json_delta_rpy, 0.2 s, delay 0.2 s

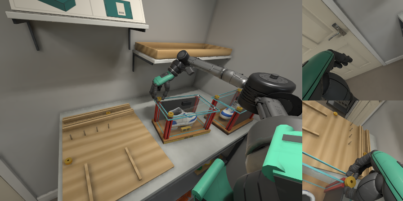R 496 -481 176, -1 -1 -100, 47 88 -1, 20, tips 14 28 125, 24 62 126, 6 63 126, -10 40 66, -21 39 60. L 445 285 371, 0 1 -100, -100 0 0, 96, tips 15 12 123, 21 -106 124, 4 -106 125, -13 -107 122, -28 -104 102. Base. Head -42 26. Camera 127 -61 494, 61 -60 -52, -66 -75 9

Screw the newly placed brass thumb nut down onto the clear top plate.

{"right": {"position": {"x": 0.5, "y": -0.2, "z": -0.4}, "rotation": {"roll": -0.4, "pitch": -0.2, "yaw": -20.0}, "grip": 0.02, "thumb": {"thumb_x": 1.4, "thumb_y": 12.4, "thumb_z": -5.3}, "index": {"index_x": -0.9, "index_y": -6.1, "index_z": -2.2}, "middle": {"middle_x": 0.0, "middle_y": -6.5, "middle_z": -2.4}, "ring": {"ring_x": 0.0, "ring_y": -0.1, "ring_z": -1.5}, "little": {"little_x": 0.5, "little_y": 0.0, "little_z": -1.0}}}
